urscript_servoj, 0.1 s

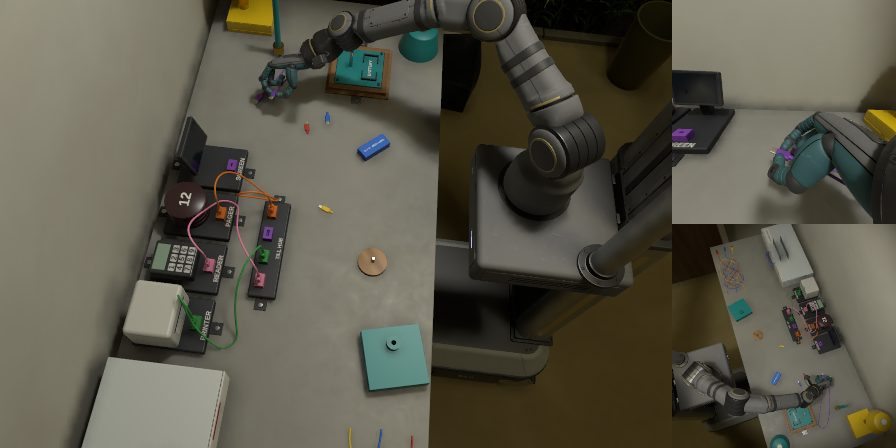R joints 55 60 38 76 35 25 -36, 629 -165 50, 24 62 -75, 93 -36 1, 1, tips 16 29 90, 15 49 91, 5 37 53. Torso joints 541. Base. Camera 437 622 1047, 2 -44 -90, -99 -12 4
servoj([0.9589, 1.0488, 0.6565, 1.3305, 0.6128, 0.4309, -0.6272])
rq_move(252)
set_thumb([0.016, 0.029, 0.090])
set_index([0.015, 0.049, 0.091])
set_middle([0.005, 0.037, 0.053])
set_torso([0.541])
set_base([0.000, 0.000, 0.0000])

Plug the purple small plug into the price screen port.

servoj([0.8825, 0.8209, 0.5778, 1.3490, 0.4752, 0.6616, -0.5717])
rq_move(255)
set_thumb([0.016, 0.039, 0.085])
set_index([0.018, 0.039, 0.086])
set_middle([0.005, 0.038, 0.053])
